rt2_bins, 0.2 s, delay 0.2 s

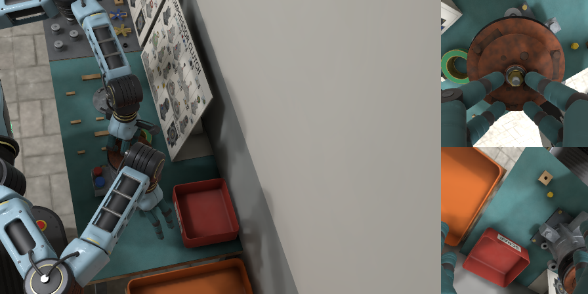R 368 -315 237, 0 0 -100, -51 86 0, 112, tips 19 -74 126, 19 74 126, -19 74 126, -19 -74 126. L 388 -99 201, 0 0 -100, -66 -75 0, 20, tips 19 18 131, 19 -18 131, -19 -18 131, -19 18 131. Base. Camera 135 -960 1553, 30 48 -82, 93 -35 13

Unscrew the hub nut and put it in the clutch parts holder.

0 128 128 128 128 128 128 0 128 128 128 128 128 128 128 128 128 128 128 128 135 128 128 128 128 40 208 128 128 128 128 128 128 128 128 128 128 128 128 128 128 128
